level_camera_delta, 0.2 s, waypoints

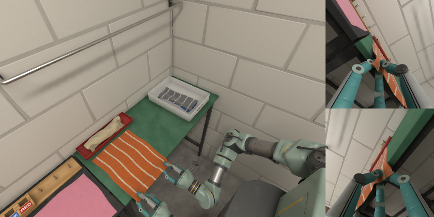R -9 803 399, -78 -11 61, -9 99 7, 1, tips 0 -3 147, 0 11 143, -9 7 147. L -122 799 256, -78 -11 61, 9 -99 -6, 0, tips 0 7 148, 7 -5 148, -5 -5 149. Base. Camera 1625, -2 72 70, 100 3 0

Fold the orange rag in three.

R502504497500500500511t500517489i490483490m522486484 L500500501500500500521t500480488i476515482m524516482 B500500500
